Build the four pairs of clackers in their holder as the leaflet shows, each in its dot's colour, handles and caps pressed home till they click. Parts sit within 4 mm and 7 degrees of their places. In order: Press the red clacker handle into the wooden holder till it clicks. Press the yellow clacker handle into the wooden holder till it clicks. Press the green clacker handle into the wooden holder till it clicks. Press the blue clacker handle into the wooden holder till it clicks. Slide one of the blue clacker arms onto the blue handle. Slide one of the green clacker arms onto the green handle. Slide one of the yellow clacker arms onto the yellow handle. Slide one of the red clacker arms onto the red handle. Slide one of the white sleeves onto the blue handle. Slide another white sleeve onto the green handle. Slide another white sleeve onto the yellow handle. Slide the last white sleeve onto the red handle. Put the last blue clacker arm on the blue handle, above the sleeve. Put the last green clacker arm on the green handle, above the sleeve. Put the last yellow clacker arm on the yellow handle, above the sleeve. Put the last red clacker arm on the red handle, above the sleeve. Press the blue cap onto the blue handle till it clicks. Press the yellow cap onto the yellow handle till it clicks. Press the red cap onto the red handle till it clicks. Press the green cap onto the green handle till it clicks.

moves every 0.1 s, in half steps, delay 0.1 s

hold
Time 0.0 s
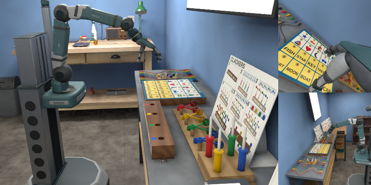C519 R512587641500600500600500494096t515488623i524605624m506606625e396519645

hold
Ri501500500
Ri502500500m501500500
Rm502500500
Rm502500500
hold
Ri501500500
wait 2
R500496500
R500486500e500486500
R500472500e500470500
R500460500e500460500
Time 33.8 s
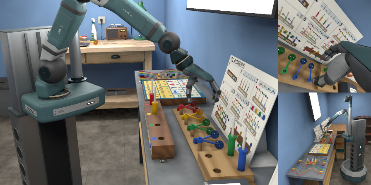C519 R556589481501600495597498478065t515507624i524586625m507587625e453493507

R559488405502516499500
R554490409504516499500
R546494417504516499500
R533496439504512499500
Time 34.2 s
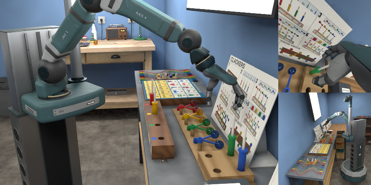C519 R569587462500600498594500466065t515507624i524586625m507587625e464502499

R519498462502508499500
R507498481
R500500492499502498500
R499500498
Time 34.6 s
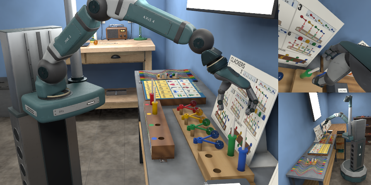C519 R574586453499600500592501460065t515507624i524586625m507587625e469508495

hold
R500502500t500506500i500495500m500495500
R499510498
R499520498t500506500i500495500m500495500
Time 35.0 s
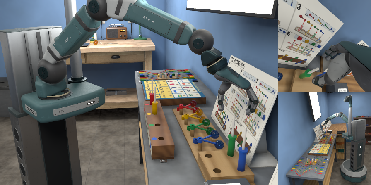C519 R574586453500600500592500460063t515508624i524586625m507586625e469508495

R499538498t500505500i500495500m500495500
R498556499t500504500i500495500m500495500
R499568498t500504500i500495500m500495500
R500572500t500504500i500495500m500495500
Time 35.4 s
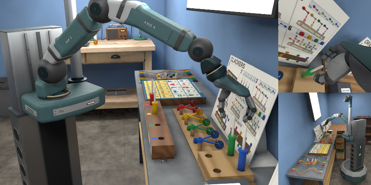C519 R574594452500600500592500460049t515515624i524579625m507579625e471510494

R500570500t500504500i500495500m500495500
R500560500i500495500m500495500
R498546501t500504500i500495500m500495500
R498530501i500495500m500495500
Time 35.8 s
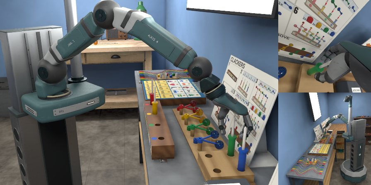C519 R574608452500600500592500460039t515519624i524573625m506573625e474515492

R500514500t500504500i500495500m500495500
Rt500504500i500495500m500495500
Rt500504500i500495500m500495500
Rt500504500i500495500m500495500
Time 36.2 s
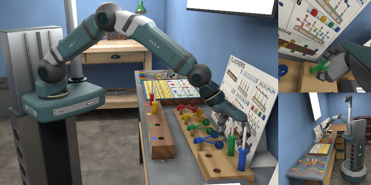C519 R574612452500600500592500460029t515523624i524567625m506567625e476517491

Rt500504500i500495500m500495500
Rt500504500i500495500m500495500
Rt500504500i500495500m500495500
Rt499505500i500494500m500495500
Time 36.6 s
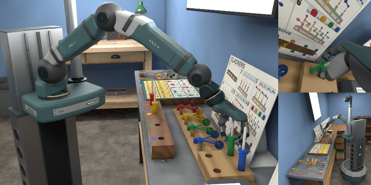C519 R574612452500600500592500460019t516527624i524561626m506561625e476517491

Rt500504499i500498499m500499499
R500498500t501510497i499496498m500497498
R500488500t502517495i498494497m499494496
R500476500t501517495i498492497m499492496
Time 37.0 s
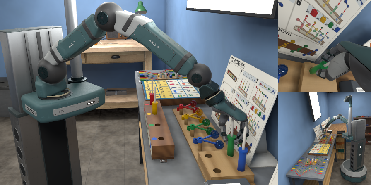C519 R574612452500600500592500460016t515528624i524559626m507560625e476517491

R498460501i498491497m499491496
R498452501
R495454504
R487458512t501516495m500492497
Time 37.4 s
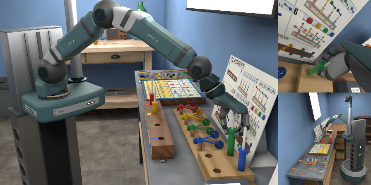C519 R574605452500600500592500460014t515530624i523559625m506559625e473513492

R467460530501496502500
R448458545
R433462560500494500500
R427466568500492500500
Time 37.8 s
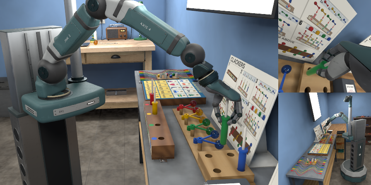C519 R567596458500600500592500461014t515530624i523559625m506559625e466505497

R422472571501492502500
R421478574501492502500
R421486574501490502500
R423492573501490502500
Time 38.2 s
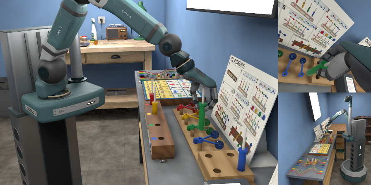C519 R551590472500600499594499467014t515530624i523559625m506559625e451492505

R423498575501490502500
R421506575501490502500
R422516577502490501500
R425524574502490501500
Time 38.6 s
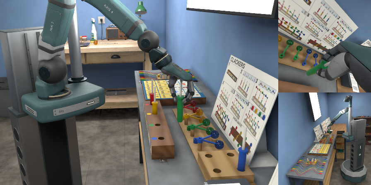C519 R534590488500600499596499474014t515530624i523559625m506559625e436486512

R434532568502490501500
R444534559502490501500
R460528542501492502500
R476518527
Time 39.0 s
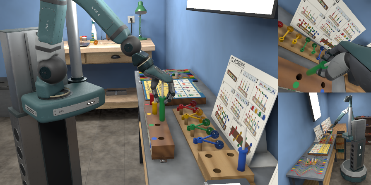C519 R520596501500600500598500481014t515530624i523559625m506559625e427483516

R490508515
R498502507
R499500502500500500500
hold
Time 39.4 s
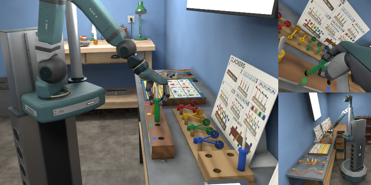C519 R516598505500600500598500483014t515530624i523559625m506559625e426483517

R500500500
hold
R501504502498498501500
R501508502498496499500
